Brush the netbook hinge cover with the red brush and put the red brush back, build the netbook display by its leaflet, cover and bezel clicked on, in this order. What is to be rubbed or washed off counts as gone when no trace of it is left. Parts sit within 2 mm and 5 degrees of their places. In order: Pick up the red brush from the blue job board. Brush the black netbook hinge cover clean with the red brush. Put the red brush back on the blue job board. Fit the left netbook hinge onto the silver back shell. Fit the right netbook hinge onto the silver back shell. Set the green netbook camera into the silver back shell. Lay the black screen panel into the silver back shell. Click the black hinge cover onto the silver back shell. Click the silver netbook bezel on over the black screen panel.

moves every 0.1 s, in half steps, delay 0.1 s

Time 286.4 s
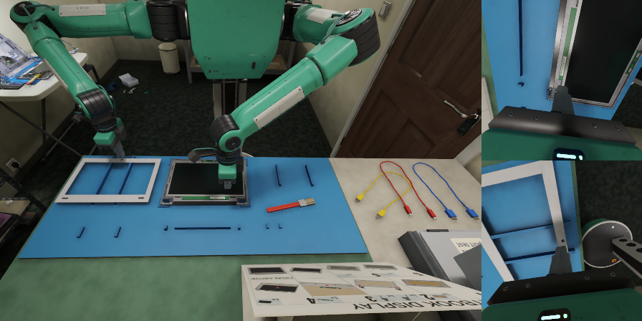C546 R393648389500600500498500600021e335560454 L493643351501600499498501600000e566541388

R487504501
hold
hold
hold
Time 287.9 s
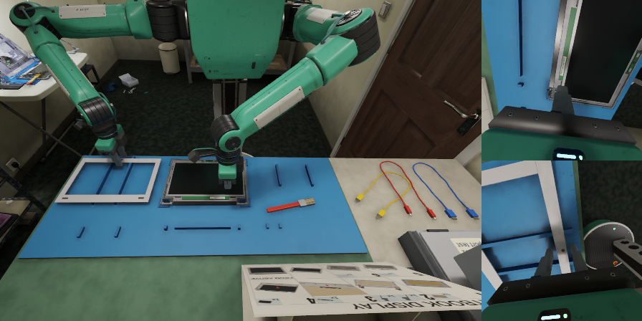C546 R391655389500600500498500600036e336561453 L493643351501600499498501600000e566541388

hold
hold
hold
hold
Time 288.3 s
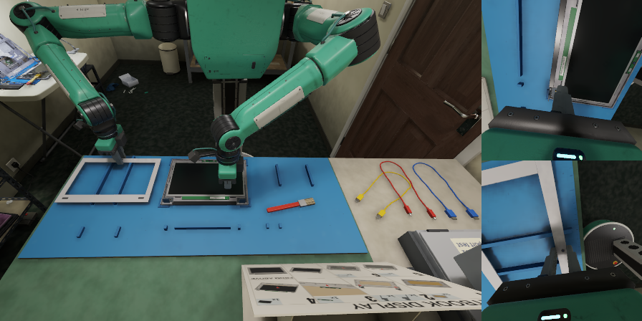C546 R391655389500600500498500600020e336561453 L493643351501600499498501600000e566541388

hold
R502484500
R506468501
R518458504
R532458505
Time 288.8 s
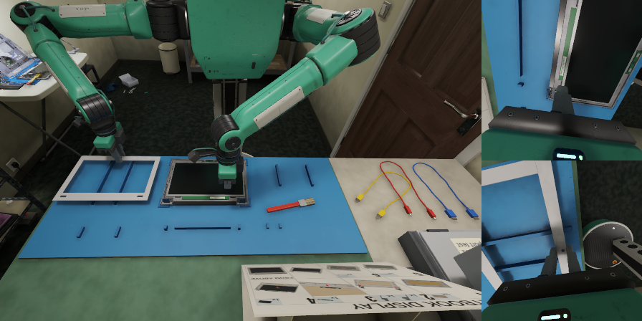C546 R393650390500600500499500600020e335560454 L493643351501600499498501600000e566541388

R546468504
R558482505
R577492505
R592496509e524494413
